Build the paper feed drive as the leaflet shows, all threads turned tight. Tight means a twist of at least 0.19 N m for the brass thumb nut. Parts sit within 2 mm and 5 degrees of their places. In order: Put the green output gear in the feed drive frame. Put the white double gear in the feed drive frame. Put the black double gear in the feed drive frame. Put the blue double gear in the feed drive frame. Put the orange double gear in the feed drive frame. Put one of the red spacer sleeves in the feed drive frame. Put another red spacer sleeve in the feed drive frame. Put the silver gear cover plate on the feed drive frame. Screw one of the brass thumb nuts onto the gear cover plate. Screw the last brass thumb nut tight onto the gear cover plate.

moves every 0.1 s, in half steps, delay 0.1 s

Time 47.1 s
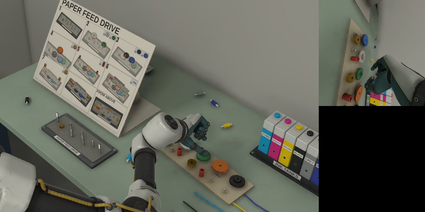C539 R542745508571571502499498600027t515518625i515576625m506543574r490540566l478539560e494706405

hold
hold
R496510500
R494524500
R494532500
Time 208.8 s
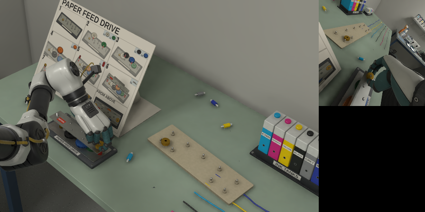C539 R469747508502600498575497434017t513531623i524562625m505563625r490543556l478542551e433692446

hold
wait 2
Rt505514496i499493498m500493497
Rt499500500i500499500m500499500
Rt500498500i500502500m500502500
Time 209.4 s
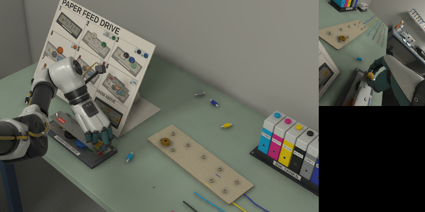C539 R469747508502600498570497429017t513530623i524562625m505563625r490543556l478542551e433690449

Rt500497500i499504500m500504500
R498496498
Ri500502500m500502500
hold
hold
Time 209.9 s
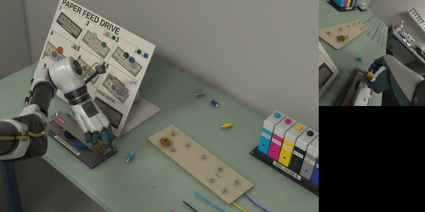C539 R468747508502600498570497429025t512527623i524566625m505567625r490543556l478542551e433690449

Rt502498500r500498504l501498502
Ri500501500m501501500r500499504l500499503
Rt502499500r500498507l501498506
Rt501500501
Rt501500501i500501501r500500503l500500503
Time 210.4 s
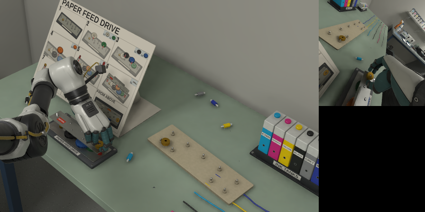C539 R469747508502600498570497429027t514526623i524567625m506568625r490541561l478540555e433690449

Rr500500502l500500502
Rr500500502l500500502
hold
Rr500500501
R498494496r500500501
hold
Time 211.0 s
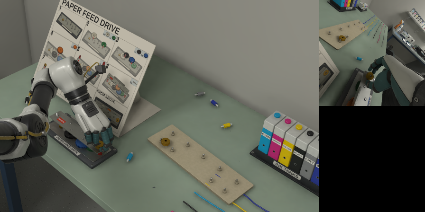C539 R469747508502600498570497429028t515525624i524568626m506568625r490541565l479539559e433690449

hold
hold
R498494496t500499500m500501500
R498492496
R500488496504498500500
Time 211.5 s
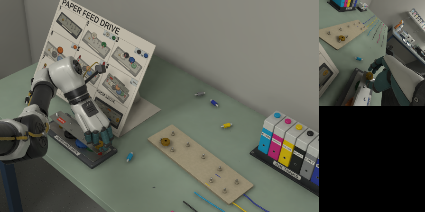C539 R468747508502600498570497429028t515525624i524568626m506569625r490540566l479540559e433690448

R500480496508494502500i500501499
R502470496514486502500
R506464496518478502500t500499500m500501500
R516460498520470502500i500501500
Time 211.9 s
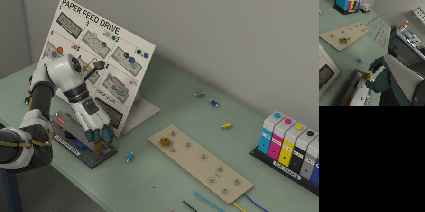C539 R469743508501600505575502433029t515525624i524569625m506569625r490540566l479540559e436693444

R528460502518466504500
R540472508510462502500
R550488512500462498500
R552498516496462496500
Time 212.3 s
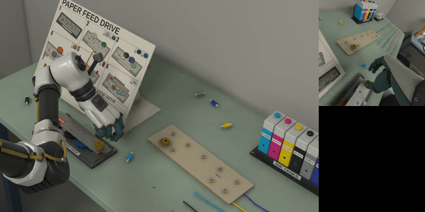C539 R475737509497599514588509454031t515524624i524569625m506570625r490540566l479540559e446697435

R552498516496462494500
R552498514496462494500
R554498514496462494500
R554498514496462496500
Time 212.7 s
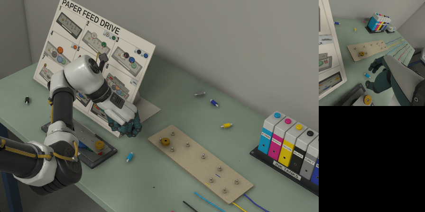C539 R486737513497599510598505479031t515524624i524569625m506570625r490540566l479540559e452695433

R552498514498462496500
R552496514498462494500
R552496514498462494500
R552498514496462496500
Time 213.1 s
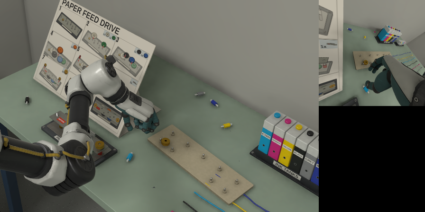C539 R497738516498600506600502505031t515524624i524569625m506570625r490540566l479540559e459693431

R552498514496464496500
R552498514496464494500
R550500514498462494500
R550508512498462494500
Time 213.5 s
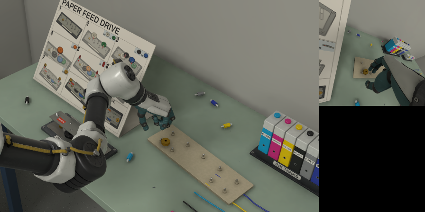C539 R508738519500600503595499531031t515524624i524569625m506570625r490540566l479540559e465689430

R544514510498464496500
R528524506498476498500
R510526502498486498500
R498520500
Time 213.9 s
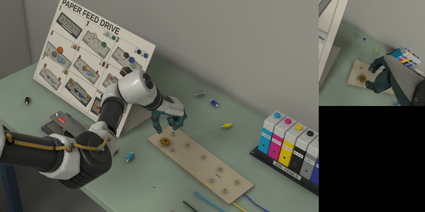C539 R516743521501600501587498550031t515524624i524569625m506570625r490540566l479540559e468686431

hold
hold
hold
hold
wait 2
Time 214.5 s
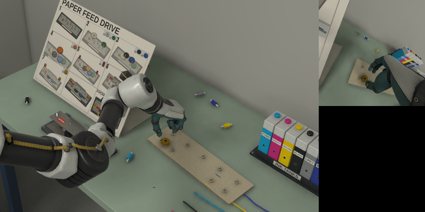C539 R516745522502600501586498551031t515524624i524569625m506570625r490540566l479540559e466687432

R498512498
R498528496502500500500
R498534496
R498528498
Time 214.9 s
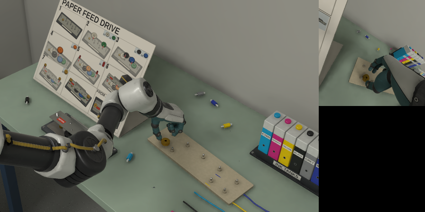C539 R516749521502600501586498551031t515524624i524569625m506570625r490540566l479540559e465687433

R498522500
R498518498
R498510496
R498506496
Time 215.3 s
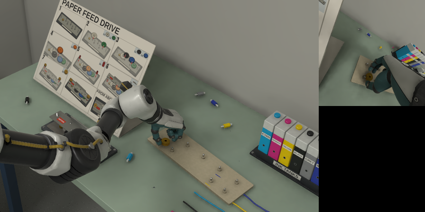C539 R516754522502600502586498551031t515524624i524569625m506570625r490540566l479540559e462688435

R498502496
hold
hold
Rt500505500i500496500m500496500
hold
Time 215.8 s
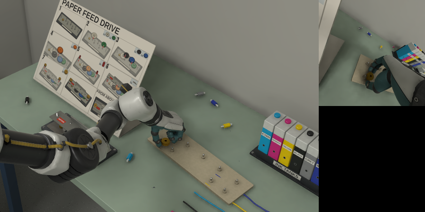C539 R516755521502600502586498551031t515524624i524569625m506570625r490540566l479540559e461688436

Rt500505500m500496500
Rt500505500i500496500m500496500
Rt500505500m500496500
Rt500500499i500496500m500495500
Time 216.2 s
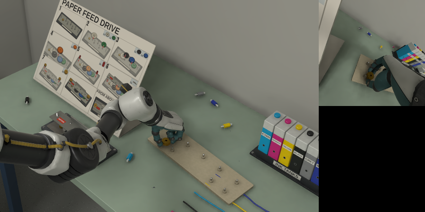C539 R516755521502600502586498551022t515529625i524565625m506565625r490540566l479540559e461688436

Rt500504499i499500500m500499500
Rt501509497i499498499m500498498r500500498l500500499
Rt501514497i499497499m500497498r500500497l501500497
Rt501512497
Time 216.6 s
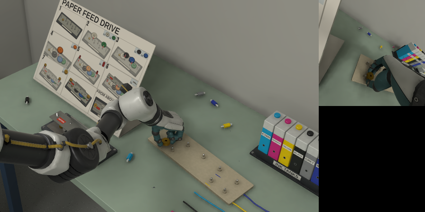C539 R516755521502600502586498551020t515529624i524564625m506564625r490540566l479540559e461688436

Ri499494498m500495498r500500497
Rm500494498r500500497l500500498
Rl500500498
Rr500500497l500500498
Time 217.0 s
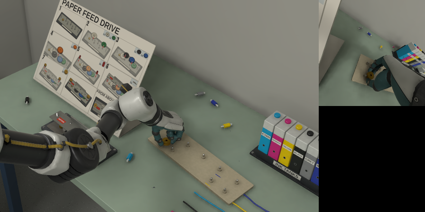C539 R516755521502600502586498551019t515531624i524564625m506564625r490540562l479540556e461688436

Rt500510497l500501498
Rr500501497l500501498
R498484498
R498464498i499495499r500501498l500501498
R486444498500494498500
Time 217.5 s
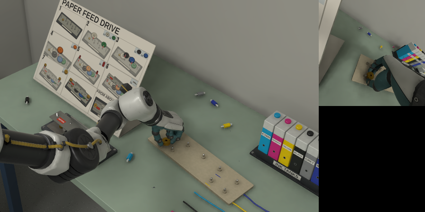C539 R516755522502600502586498551019t515530624i524564625m506564625r490541558l479541553e461688435

R462432496500484500500
R436434496500474500500r499501499
R410452496500466500500
R388472498500462500500
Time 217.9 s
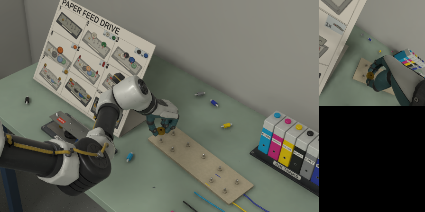C539 R510743521502600502581497559019t515530624i523564625m506564625r490542557l478541551e468688427

R382482502498460502500
R378484508498458502500
R380486516500458500500
R384488526500460500500
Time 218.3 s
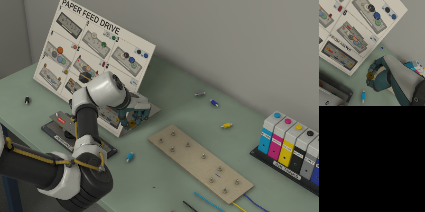C539 R487739522502600502562497579019t515530624i523564625m506564625r490542556l478541551e468692420

R386488534500460500500
R386488540500458502500
R390490540500460502500
R388488542500460502500
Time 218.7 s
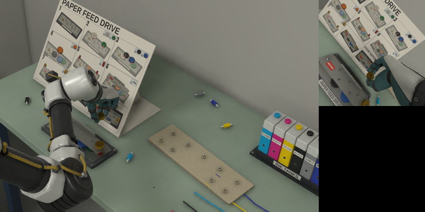C539 R465737528501600502538497593019t515530624i523564625m506564625r490542556l478541551e457698423

R390490540500460500500
R394496540500460500500
R406520534500464500500
R430534524502472500500
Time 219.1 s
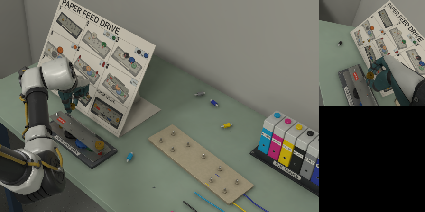C539 R443736536500600502510498599019t515530624i523564625m506564625r490542556l478541551e442700432

R460526512502484500500
hold
hold
hold
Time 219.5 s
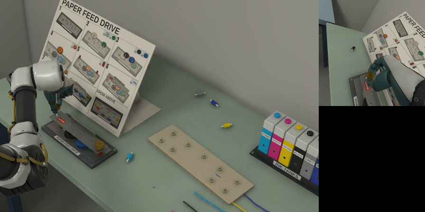C539 R433741540500600503497497600019t515530624i523564625m506564625r490542556l478541551e435700435

hold
hold
hold
R498504496504500498500
R498510494508500496500
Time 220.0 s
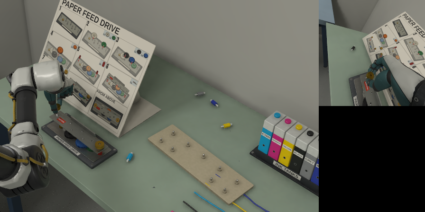C539 R433741540500600503497497600019t515530624i523564625m506564625r490542556l478541551e435700435

R498510494506500496500
hold
hold
hold
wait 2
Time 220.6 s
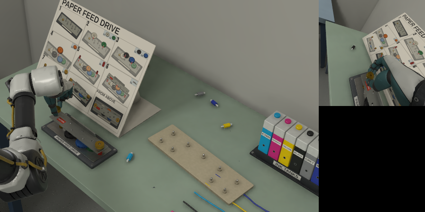C539 R433743540502600506497494600019t515530624i523564625m506564625r490542556l478541551e434702433

hold
R500496498
R500498498
R500502498
R498506498
R498510498
R498510498
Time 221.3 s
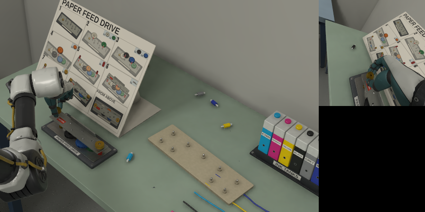C539 R433745540502600506497494600019t515531624i523564625m506564625r490542556l478541551e434702433

hold
R498500498
hold
Rt500509498i500495499r500501499
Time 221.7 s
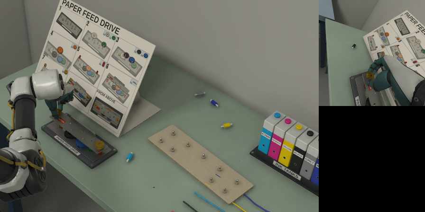C539 R433747540502600506497494600019t515531624i523564625m506564625r490542556l478541551e434702433

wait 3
Rt500505499i500498499m500497499
Rt500500499i500501500m500499500
Rt500498500i500502500m500502500
Rt500497500i500503500m500503500
hold
hold
R486494492498500500500r500499501l500499501
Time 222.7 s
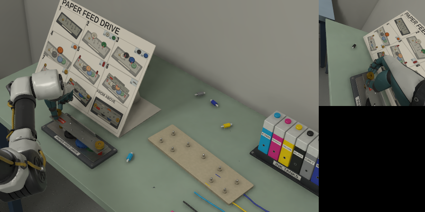C539 R433747540502600506497494600025t514527624i524567625m506567625r490543556l478541551e434702433

R462494480494500502500r500499502l500499504
R462494480494500504500r500498506l500499503
R490496488m500496499l500500503
R520494498m500496499
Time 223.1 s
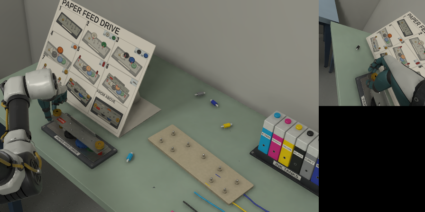C539 R428746538501600503497497600027t514527624i524567625m506570626r490541559l478540554e431703432

R534496500m500495499l501500501
R540496500m499494498
R540498496m498491497
R538498494m498490497l500499501
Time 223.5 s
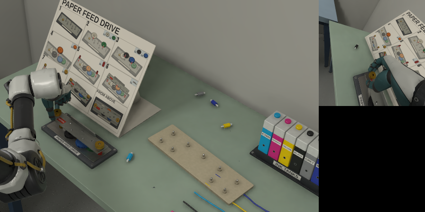C539 R432746538500600503497497600028t514527624i524567625m507573627r490541562l478540556e435702432

R536498490i498496500m499492498
R522496504i498493499m500499500
R498496532i498491499m501503501
R476494542i499493499m501504501
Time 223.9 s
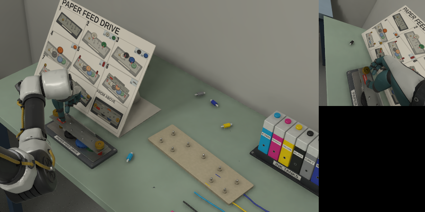C539 R439746539500600503497497600024t514527624i524568626m506563624r490540562l478539556e438700435

R464496524i500499500r500500501l501500501
R460498502t501500500i500502500r500500502l501500502
R454496500
R454496488500500502500t509506500
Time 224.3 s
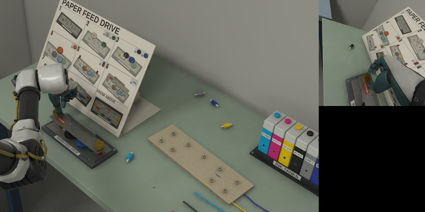C539 R433746543501600502497498600031t508520625i523566625m506567625r490540564l479539558e431699438

R462494464t509510499
R484498454
R510498472t500501500r500500501l500500501
R528496494t498499500
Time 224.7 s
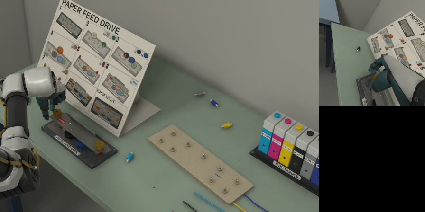C539 R427746538500600502497498600024t517528624i523567625m506567625r490541564l479539558e431703433

R536496502t498498500r500500501
R540498500
R538498496
R536498492m498493498
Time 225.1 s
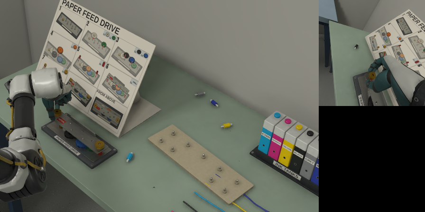C539 R432746539500600503497497600029t516526624i523568625m507573626r490541565l479539559e435702433

R536498488m499494498
R524498504i499493499m500499500
R500498534i499491499
R476496542i500494499m500502501
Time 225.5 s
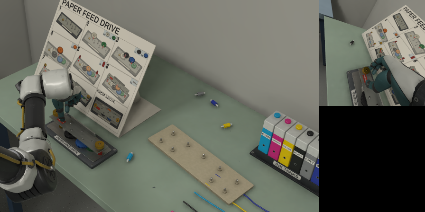C539 R439746538500600502497498600027t515526624i524570626m506565624r490541565l479539559e439701433

R462496520i500499500r500500501
R458498500i500502500m500501500
R454496500
R456494490t507507500
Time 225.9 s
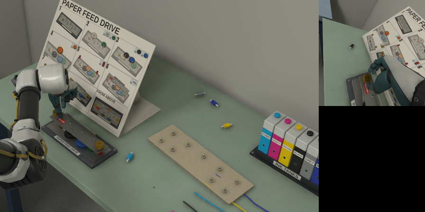C539 R434747543500600502497498600031t509521624i524566625m506567625r490540566l479539559e433699438

R464494464t507510500
R484498454
R510500472t500501500
R526496494t498498500
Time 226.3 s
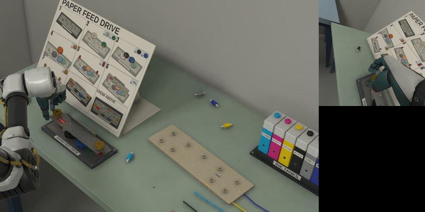C539 R427746538500600502497498600024t517528625i524567625m506567625r490541566l479539559e431703433

R534498500t498498500
R538498498m499496499
R540498496
R536498492m499492498
